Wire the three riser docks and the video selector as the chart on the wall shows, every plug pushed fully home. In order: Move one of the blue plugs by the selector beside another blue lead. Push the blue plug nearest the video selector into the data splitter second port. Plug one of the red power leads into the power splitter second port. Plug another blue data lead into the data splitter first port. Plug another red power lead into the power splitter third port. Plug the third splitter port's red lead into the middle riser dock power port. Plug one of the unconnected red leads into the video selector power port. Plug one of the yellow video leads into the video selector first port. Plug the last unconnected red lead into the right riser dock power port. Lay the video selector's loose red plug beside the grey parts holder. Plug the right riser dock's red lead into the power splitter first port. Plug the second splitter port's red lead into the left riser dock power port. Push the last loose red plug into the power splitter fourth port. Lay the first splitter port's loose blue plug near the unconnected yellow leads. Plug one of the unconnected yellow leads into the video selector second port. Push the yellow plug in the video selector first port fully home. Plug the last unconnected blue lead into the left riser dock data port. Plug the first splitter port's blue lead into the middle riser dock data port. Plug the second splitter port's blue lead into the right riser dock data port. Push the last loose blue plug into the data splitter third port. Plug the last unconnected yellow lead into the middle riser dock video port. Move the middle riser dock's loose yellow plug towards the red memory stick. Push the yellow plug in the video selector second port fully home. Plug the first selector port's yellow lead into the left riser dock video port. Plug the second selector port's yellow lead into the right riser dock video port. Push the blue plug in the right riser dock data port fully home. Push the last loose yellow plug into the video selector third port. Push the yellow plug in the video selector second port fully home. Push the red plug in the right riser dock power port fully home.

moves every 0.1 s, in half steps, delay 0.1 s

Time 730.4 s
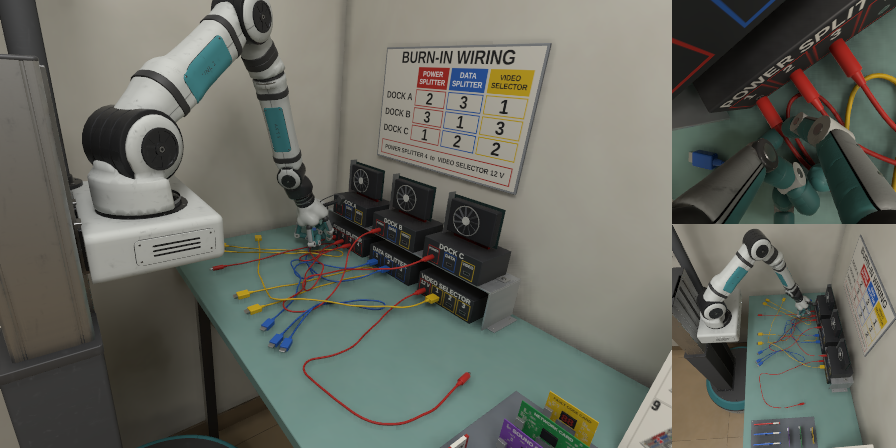C522 R499622529540587527428549450039t500528600i509499646m516522608r484522608l492498646e452477470

Ri480502487l519503487
hold
R502498500
R506498504
R510498505
R512498505
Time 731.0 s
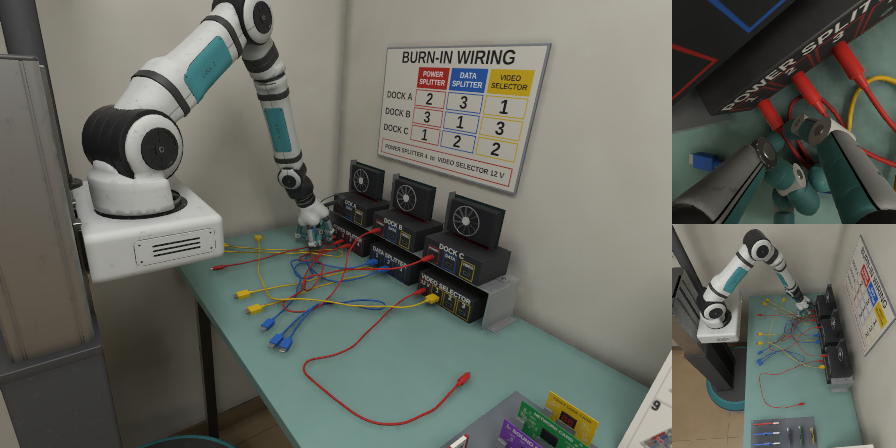C522 R500622529540588527428548450039t500528600i509501646m516522608r484522608l492501646e452477470

R513496507
R513496509
hold
R508498505
